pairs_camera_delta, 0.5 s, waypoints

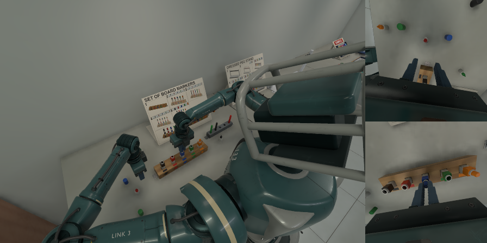R -2 142 847, 1 70 71, 83 -40 39, 10. L -190 226 721, 0 71 70, -56 -58 59, 42. Base. Camera 811, 0 -71 -71

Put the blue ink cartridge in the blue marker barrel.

R: position x=+0 y=+4 z=+4 rotation rx=+0.1 ry=-0.7 rz=+0.1 grip=+20 | L: position x=+0 y=+0 z=+0 | base forward=+0 left=+0 turn_left=+0.0
